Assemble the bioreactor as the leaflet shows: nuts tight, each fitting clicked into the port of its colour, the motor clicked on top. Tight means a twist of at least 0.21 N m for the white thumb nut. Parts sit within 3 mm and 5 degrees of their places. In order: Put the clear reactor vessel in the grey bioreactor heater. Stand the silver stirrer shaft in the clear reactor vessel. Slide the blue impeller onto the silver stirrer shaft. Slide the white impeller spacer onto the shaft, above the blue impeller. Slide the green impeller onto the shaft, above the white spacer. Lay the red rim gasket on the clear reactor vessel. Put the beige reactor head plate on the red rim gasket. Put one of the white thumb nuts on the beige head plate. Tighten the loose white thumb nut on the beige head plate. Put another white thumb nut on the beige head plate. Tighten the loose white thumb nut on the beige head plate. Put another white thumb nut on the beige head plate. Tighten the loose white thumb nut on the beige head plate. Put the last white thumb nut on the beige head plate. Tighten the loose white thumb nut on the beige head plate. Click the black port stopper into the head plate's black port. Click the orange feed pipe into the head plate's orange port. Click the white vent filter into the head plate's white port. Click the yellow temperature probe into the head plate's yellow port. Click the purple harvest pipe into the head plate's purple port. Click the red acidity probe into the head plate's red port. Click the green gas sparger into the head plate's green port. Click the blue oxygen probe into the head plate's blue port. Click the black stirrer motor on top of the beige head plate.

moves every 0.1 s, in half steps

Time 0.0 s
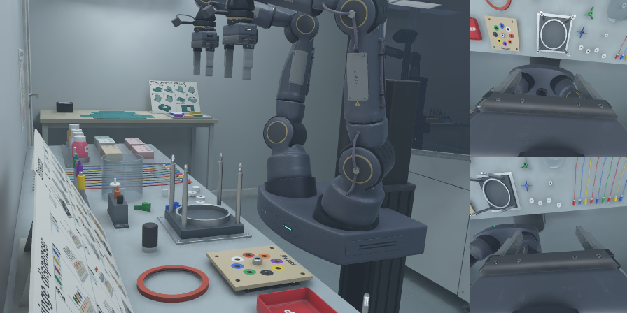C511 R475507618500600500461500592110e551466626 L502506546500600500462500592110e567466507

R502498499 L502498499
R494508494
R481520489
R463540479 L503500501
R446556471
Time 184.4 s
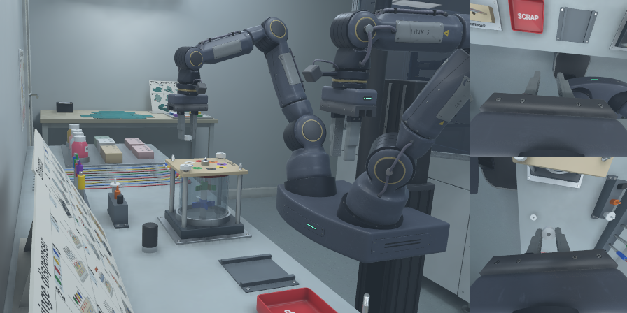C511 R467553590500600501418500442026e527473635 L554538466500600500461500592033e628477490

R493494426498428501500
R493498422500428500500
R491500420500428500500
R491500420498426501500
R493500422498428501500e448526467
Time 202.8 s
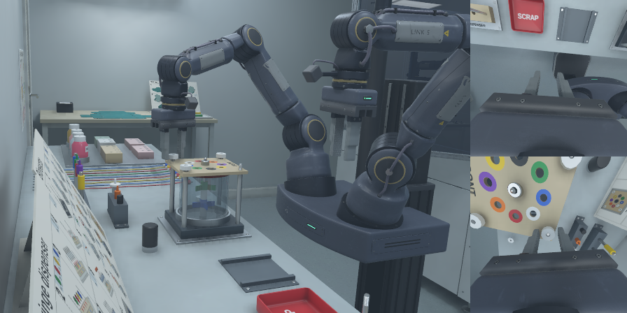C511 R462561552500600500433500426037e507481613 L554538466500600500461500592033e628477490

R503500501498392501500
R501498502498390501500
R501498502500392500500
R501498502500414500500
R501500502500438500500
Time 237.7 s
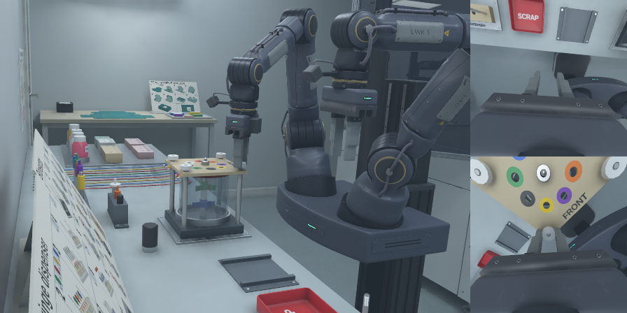C511 R507560536500600500546500589025e545468595 L554538466500600500461500592033e628477490

R503502501500610500500
R503502501500612500500
R503502501498608501500
R502502499500588500500
R502502499500560500500
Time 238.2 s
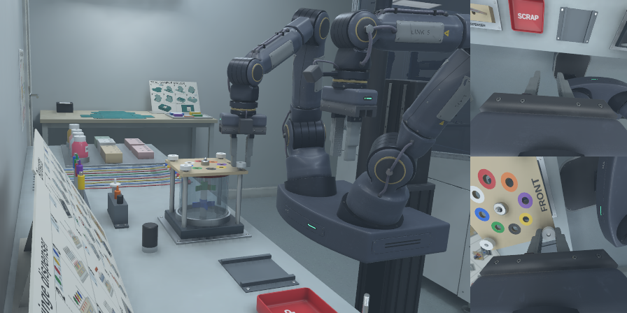C511 R507560536500600500598500521025e552468590 L554538466500600500461500592033e628477490

R502502499498534501500
hold
hold
R501500502500500500500
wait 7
R501498502500500500515
R501498502500500500512
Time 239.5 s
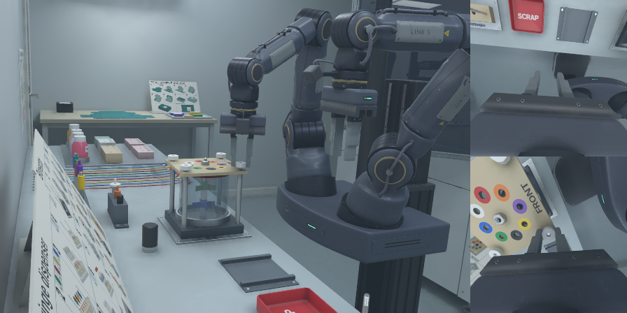C511 R507560536500600501600500499025e554468589 L554538466500600500461500592033e628477490

hold
hold
hold
R499500503498482501500
R501502502498454501500
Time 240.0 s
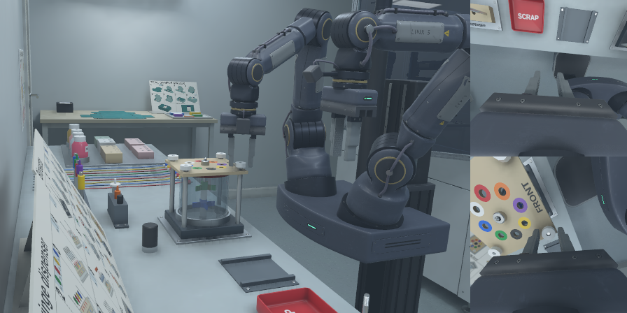C511 R507560535500600500600500505037e553468589 L554538466500600500461500592033e628477490

R501502502499426498500
R501500502500404500500
R501498502500394500500
R502498503500390500500
R500498504500388500500
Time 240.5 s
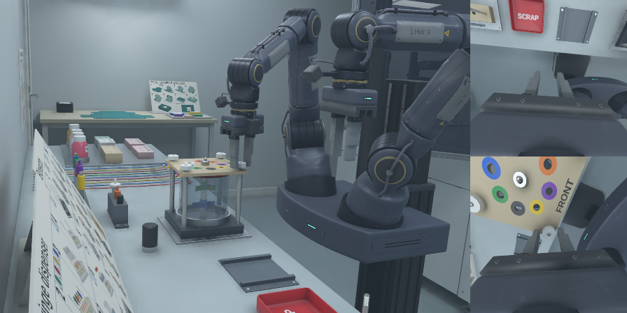C511 R507560535500600500560500580037e546468594 L554538466500600500461500592033e628477490

R500498504500392500500
R502498503500390500500
R501500502500390500500
R501500502500390500500
R501498502499388498500
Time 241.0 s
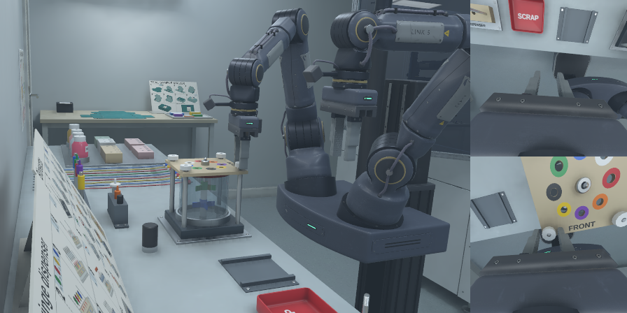C511 R507560535500600500463500593037e538468599 L554538466500600500461500592033e628477490

R502498503499390498500
R500498504498390501500
R501498502498392501500
R501498502500392500500e484504505
R501500502500390500500
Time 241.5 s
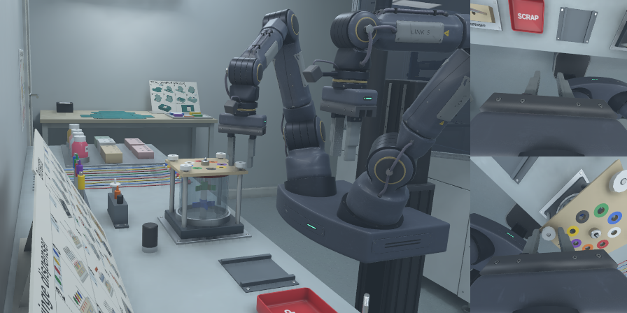C511 R507560535500600500401501517037e532469602 L554538466500600500461500592033e628477490

R502500503500388500500
R502498503500392500500
R501498502498390501500
R501498502498390501500
R502498503498388501500
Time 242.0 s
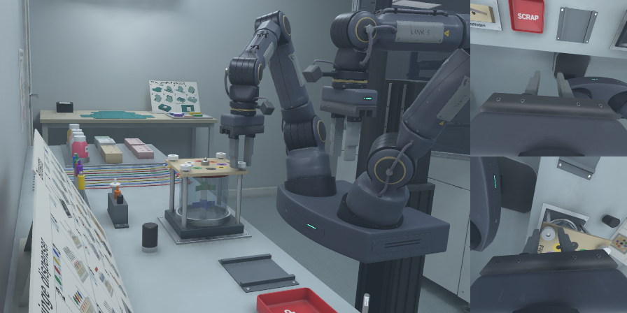C511 R507560535500600500436500423037e526471605 L554538466500600500461500592033e628477490

R502500503500390500500
R501500502500390500500
R501498502500392500500
R502498503498390501500
R501498502498406501500
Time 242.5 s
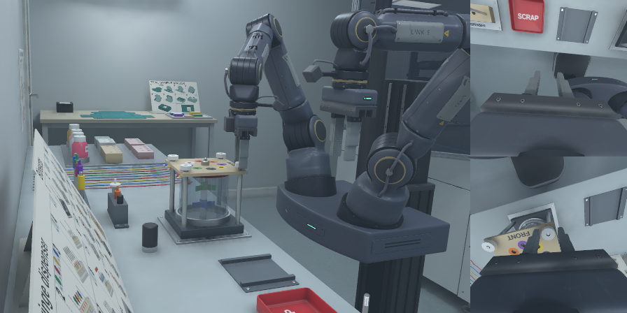C511 R507560535500600500532500405037e520473608 L554538466500600500461500592033e628477490

R501500502500428500500
R501500502500458500500
R502498503500482500500e504498500
hold
hold
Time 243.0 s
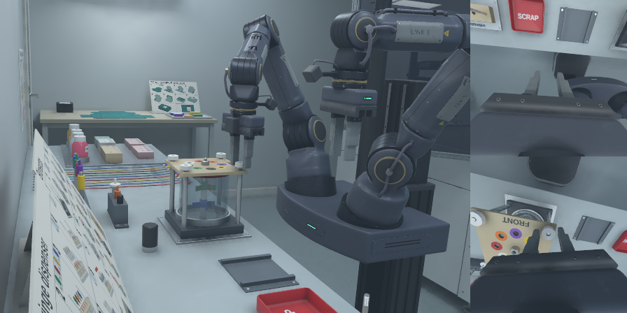C511 R507560535500600500564500423037e519474608 L554538466500600500461500592033e628477490

R501500502500502500463
hold
hold
hold
hold
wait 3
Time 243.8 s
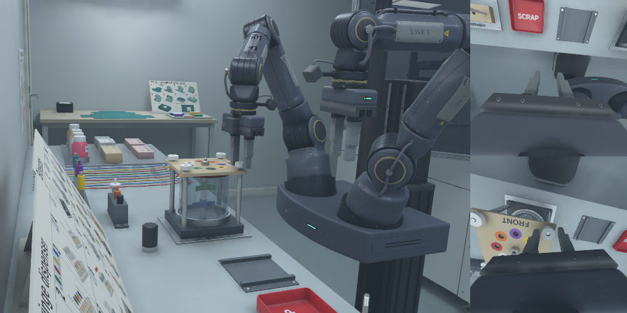C511 R507560535500600500564500423032e519474608 L554538466500600500461500592033e628477490

hold
hold
hold
R501498502498518501500
R501498502498546501500
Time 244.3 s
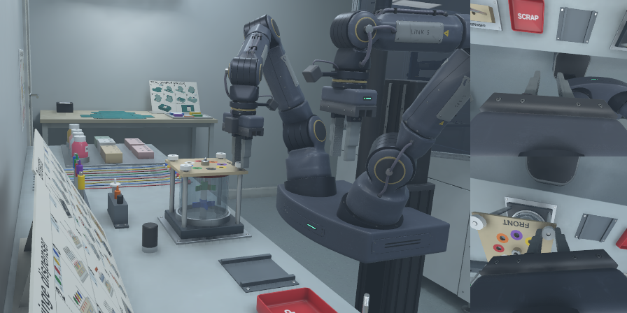C511 R507560535500600500556500417025e519474608 L554538466500600500461500592033e628477490

R501498502500574500500
R501498502500596500500
R501498502498606501500
R501498502500610500500
R501498502500610500500
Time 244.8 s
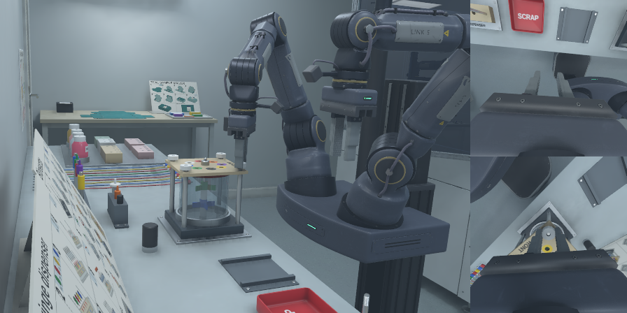C511 R507560535500600500477500403025e524472606 L554538466500600500461500592033e628477490

R501498502500610500500
R501498502500610500500
R501498502500610500500
R501498502500610500500
R501498502500610500500
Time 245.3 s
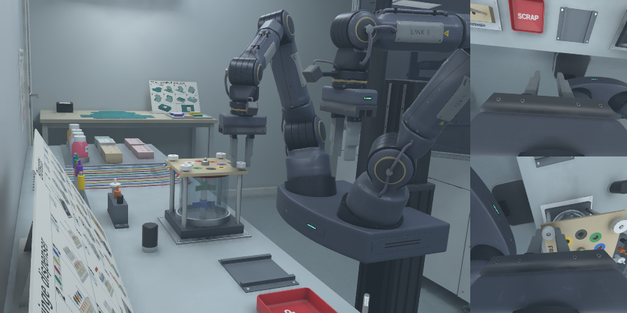C511 R507560536500600500402500481025e529470604 L554538466500600500461500592033e628477490

R501498502500610500500
R501498502500608500500e526494485
R501498502500612500500
R501498502500610500500
R500498500500610500500
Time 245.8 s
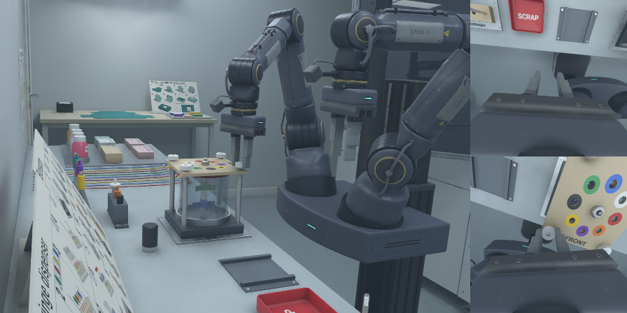C511 R507560535500600500433500574025e535468601 L554538466500600500461500592033e628477490

R501498502500610500500
R501498502500610500500
R501500502500610500500
R501500502500608500500
R501500502502608499500
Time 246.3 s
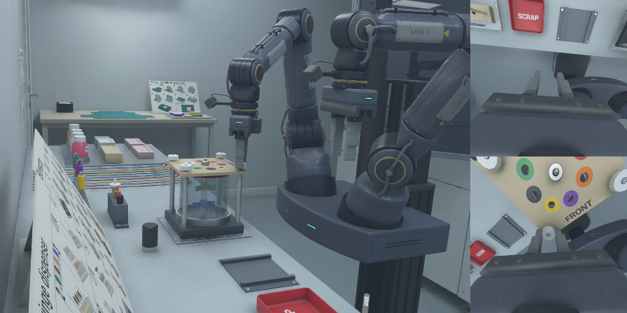C511 R507560535500600499528501596025e542468597 L554538466500600500461500592033e628477490

R501500502502608499500e533500477
R501500502500612500500
R501500502500610500500
R501500502502608499500
R501500502500594500500
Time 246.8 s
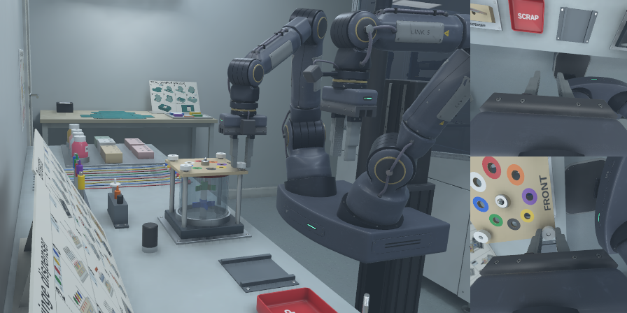C511 R507560535500600500597500526025e550468591 L554538466500600500461500592033e628477490

R501500502500570500500
R501498502499542498500
R501498502499518498500
hold
hold
R501498502500500500515
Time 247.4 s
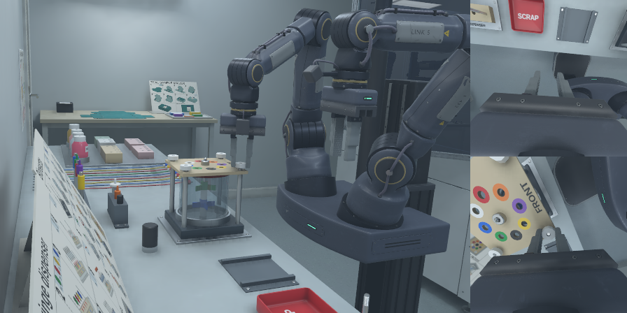C511 R507560535500600500600500499025e553468589 L554538466500600500461500592033e628477490

R501498502500500500512
hold
hold
R502500503500494500500
R500500504500468500500
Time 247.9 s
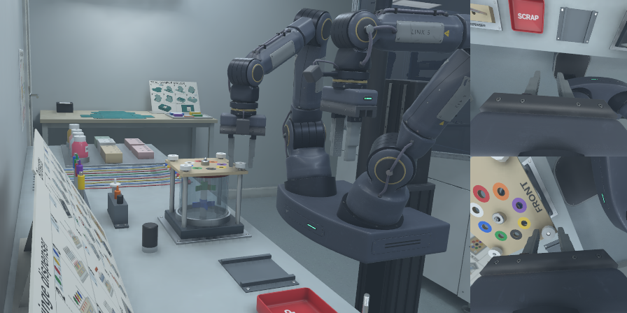C511 R507560535500600500600500501037e553468589 L554538466500600500461500592033e628477490

R500500504499438498500
R500498504499414498500
R501498502498400501500
R501498502498392501500
R502500503500388500500
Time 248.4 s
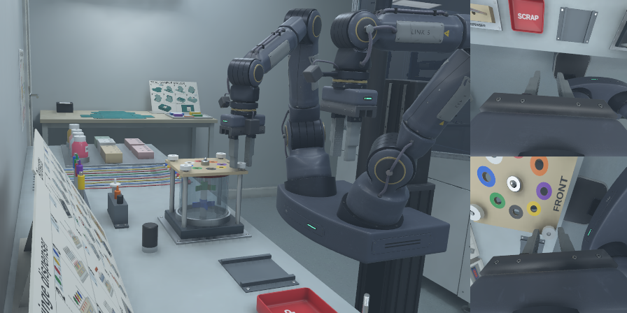C511 R507560535500600500569500572037e546468594 L554538466500600500461500592033e628477490

R500500504500388500500
R499498503500390500500
R501498502500390500500
R501498502500392500500
R502498503500392500500e481502512
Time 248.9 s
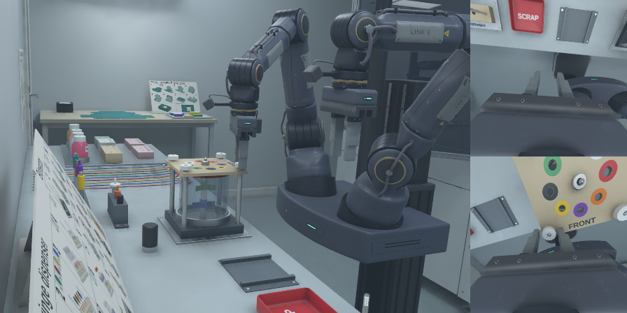C511 R507560535500600500472500596037e538468599 L554538466500600500461500592033e628477490

R502498503498392501500
R502500503500390500500
R501500502500392500500
R501498502500392500500
R501498502500388500500
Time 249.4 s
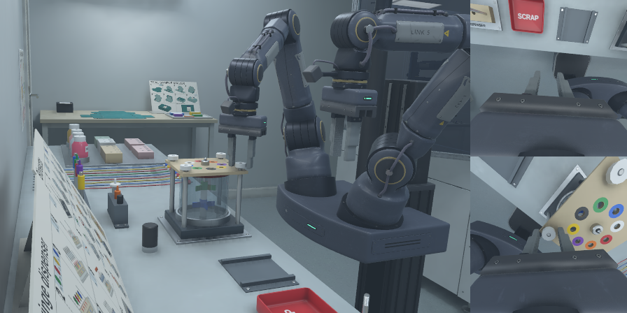C511 R507560535500600500404500526037e532469602 L554538466500600500461500592033e628477490

R501498502500390500500
R501500502500392500500
R500500504500390500500
R500498504500390500500
R502498503498388501500e485504510
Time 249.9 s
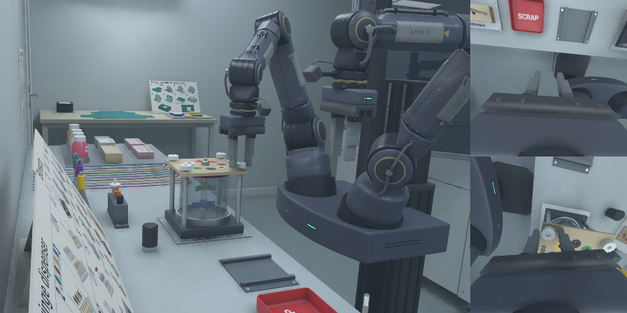C511 R507560535500600500421500438037e526471605 L554538466500600500461500592033e628477490

R501500502498390501500
R501500502500392500500
R501498502500388500500
R501498502500390500500
R502500503500394500500
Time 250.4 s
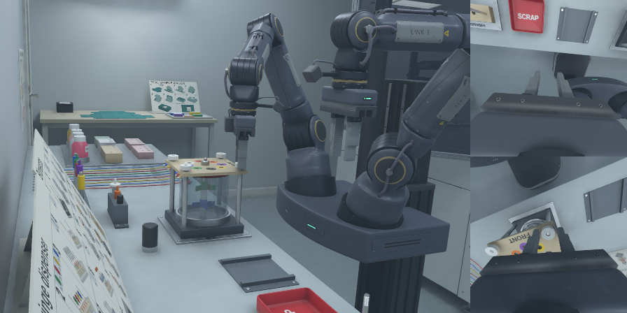C511 R507560535500600500523500403037e521473607 L554538466500600500461500592033e628477490

R502500503500418500500
R502498503500446500500
R501498502500470500500
hold
hold
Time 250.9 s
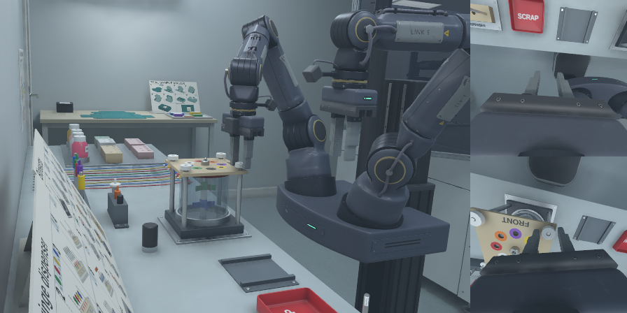C511 R507560535500600500564500423037e518474608 L554538466500600500461500592033e628477490

R502498503500500500463
hold
hold
hold
hold
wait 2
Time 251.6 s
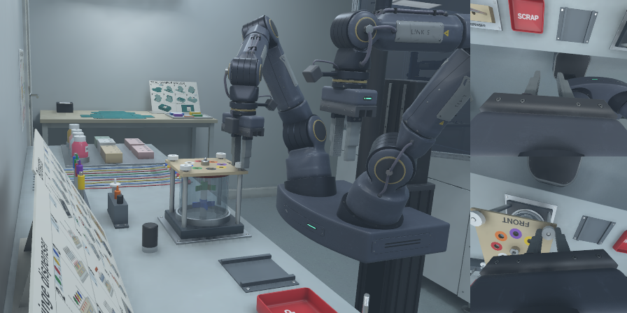C511 R507560535500600500564500423026e518474608 L554538466500600500461500592033e628477490

R501500502498518501500
R501500502498548501500
R501500502500576500500
R501500502499596498500
R501500502500606500500
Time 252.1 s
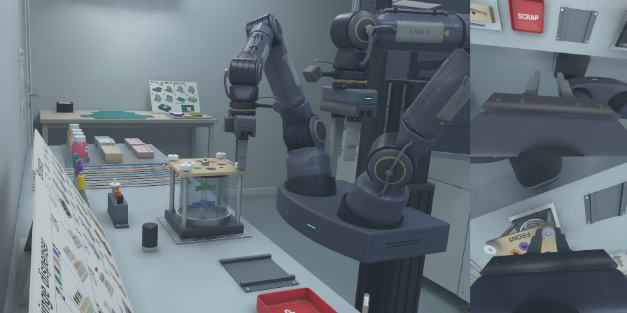C511 R507560535501600500508500400026e521473607 L554538466500600500461500592033e628477490

R503500501500608500500
R503500501500612500500
R503500501500612500500e528490489
R503500501500608500500
R503500501500612500500
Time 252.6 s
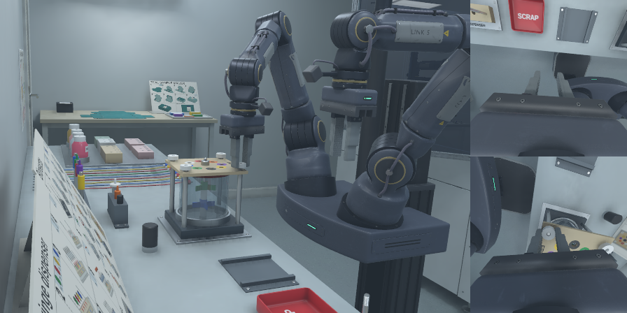C511 R507560536500600500419500442026e527471605 L554538466500600500461500592033e628477490

R503500501500612500500
R503500501500610500500
R501500502500612500500
R500500500500610500500
R500500500500608500500
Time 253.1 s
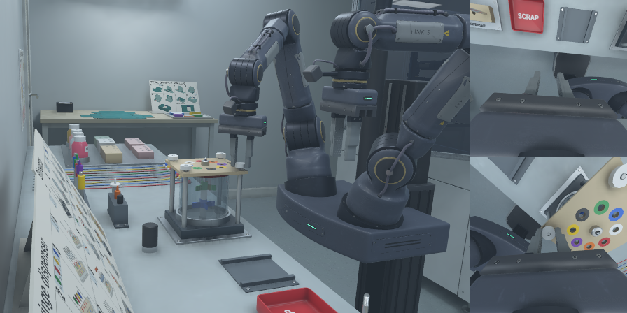C511 R507560536500600500408500540026e533469602 L554538466500600500461500592033e628477490

R500500500500612500500
R500500500498612501500
R500500500498610501500e528494484
R500500500500612500500
R500500500500612500500
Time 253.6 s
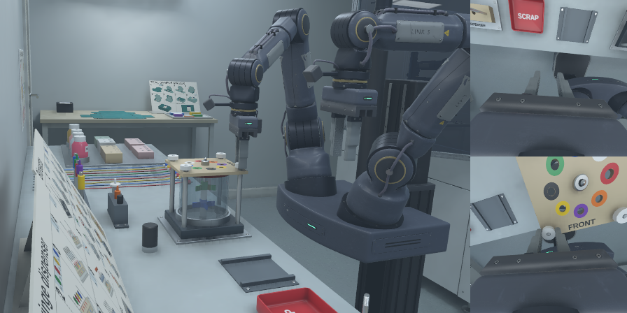C511 R507561535500600500488500599026e539468598 L554538466500600500461500592033e628477490

R500500500500610500500
R501500502500610500500
R501500502500608500500
R501500502500608500500
R501500502500610500500
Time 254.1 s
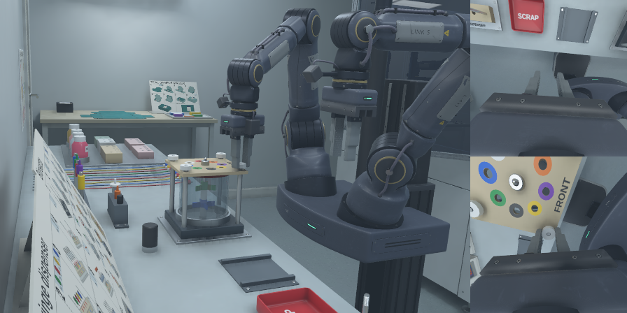C511 R507561535500600500579500561026e546467594 L554538466500600500461500592033e628477490

R501500502500610500500e536504475
R501500502500596500500
R501500502500570500500
R501500502500540500500
R501500502500516500500
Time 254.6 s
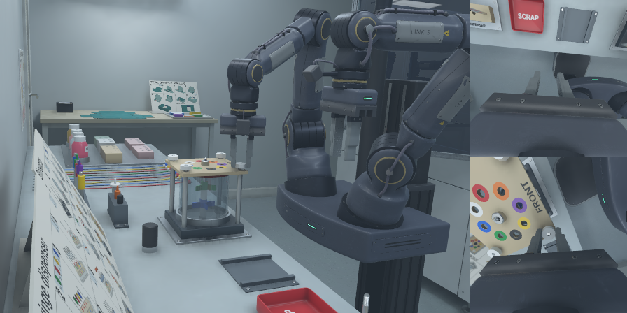C511 R507561535500600500600500500026e553468589 L554538466500600500461500592033e628477490

R501500502500504500500
hold
R501500502500500500515
R501500502500500500511
hold
hold
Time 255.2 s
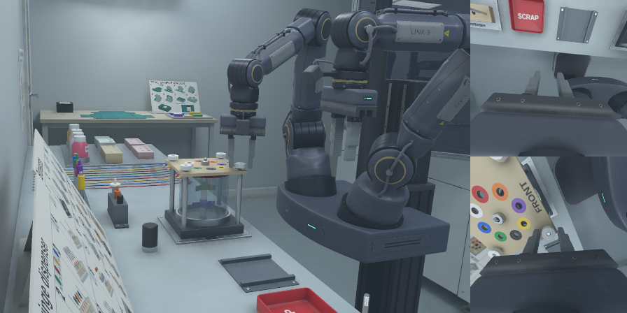C511 R507561535500600500600500499037e553468589 L554538466500600500461500592033e628477490

hold
R500498504500482500500
R500498504500452500500
R500500504500424500500
R501500502500404500500
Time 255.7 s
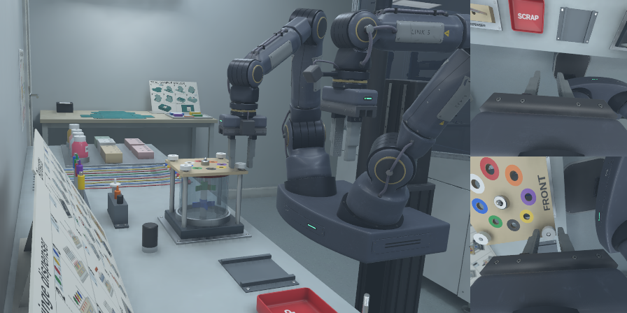C511 R507561535500600500592500540037e550468591 L554538466500600500461500592033e628477490

R501498502498396501500
R499498503498390501500
R500498504500390500500
R502498503500390500500
R501498502500390500500
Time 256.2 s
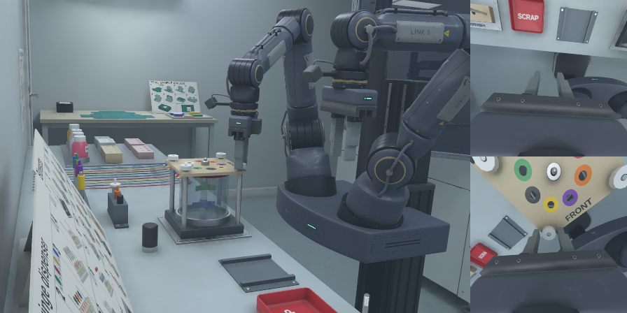C511 R507561535500600500513500599037e542468597 L554538466500600500461500592033e628477490

R499500503500392500500
R499498503500390500500
R502498503500390500500
R502500503500390500500
R502500503500390500500e482504509
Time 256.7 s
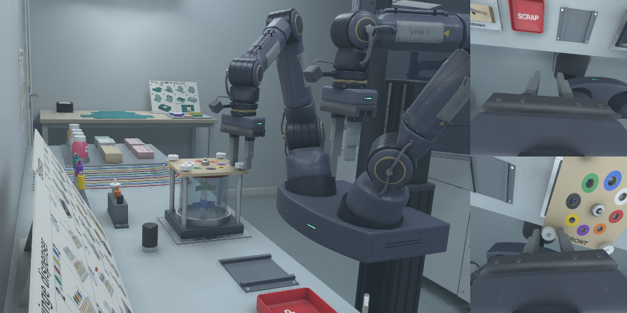C511 R507561535500600500422500563037e535469601 L554538466500600500461500592033e628477490

R501498502500390500500
R501498502500390500500
R502500503500392500500
R502500503498392501500
R501498502498390501500
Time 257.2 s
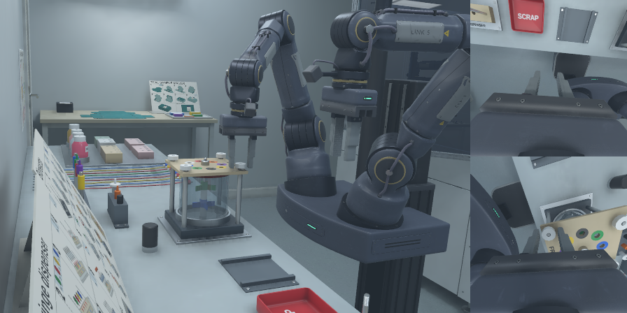C511 R507561535500600500406500465037e529470603 L554538466500600500461500592033e628477490

R501498502500388500500
R501498502500390500500
R502500503500388500500
R502500503500390500500
R501498502500392500500
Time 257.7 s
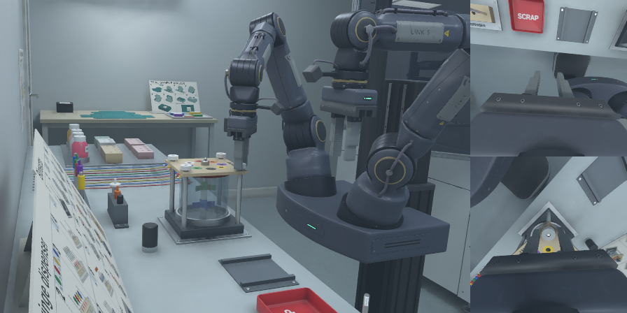C511 R507561535500600500482500402037e523472606 L554538466500600500461500592033e628477490

R499498503500390500500e485506507
R502500503500390500500
R502500503498406501500
R501500502498428501500
R501498502500460500500
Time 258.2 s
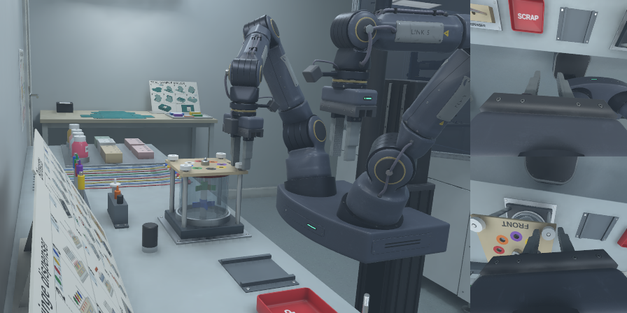C511 R507561535500600500561500421037e519474608 L554538466500600500461500592033e628477490

R501498502500482500500
hold
hold
R502498503500502500463
hold
hold
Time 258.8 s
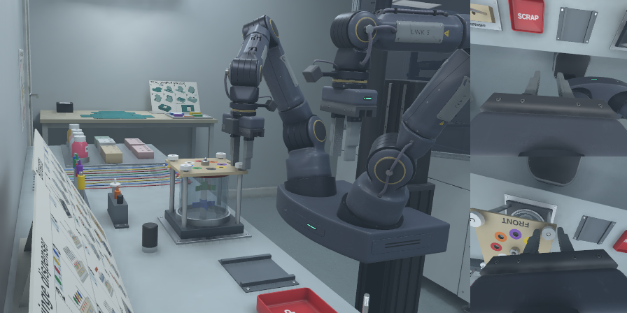C511 R507561535500600500564500423028e518474608 L554538466500600500461500592033e628477490

hold
R501498502500506500500
R501498502500532500500
R501500502500562500500
R501500502500586500500
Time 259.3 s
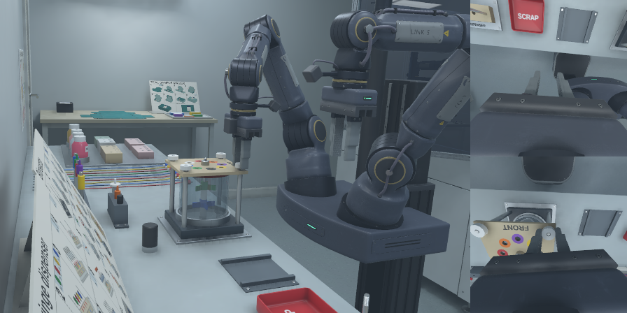C511 R507561535500600500544500410026e519474607 L554538466500600500461500592033e628477490

R501500502500602500500
R501500502500608500500
R501500502500610500500
R501500502500610500500
R501500502500610500500
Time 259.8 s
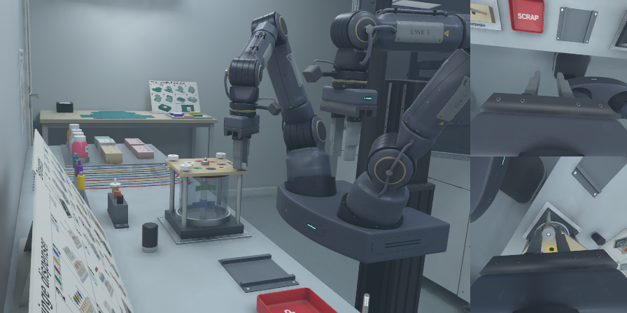C511 R507561535500600500448500415026e525471605 L554538466500600500461500592033e628477490

R501500502500610500500
R501500502500608500500
R501500502500610500500
R501500502500610500500
R501500502499610498500e526492485
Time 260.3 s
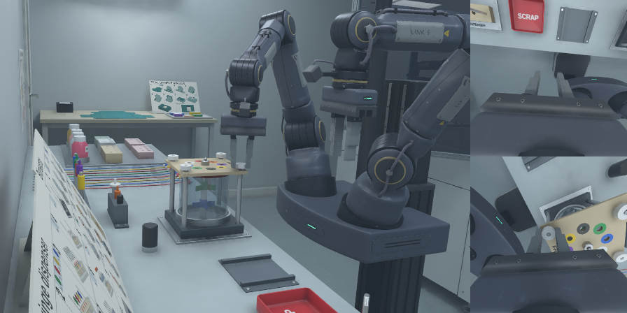C511 R507561536500600500400500501026e530470603 L554538466500600500461500592033e628477490

R501500502499610498500
R501500502500610500500
R500500500500612500500
R500500500500610500500
R500500500500608500500
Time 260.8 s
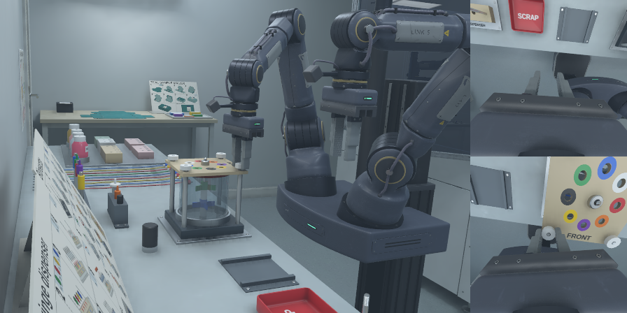C511 R507561535500600500449500586026e537468599 L554538466500600500461500592033e628477490

R501500502500612500500
R501500502500610500500
R501500502500608500500
R501500502500608500500
R501500502500610500500
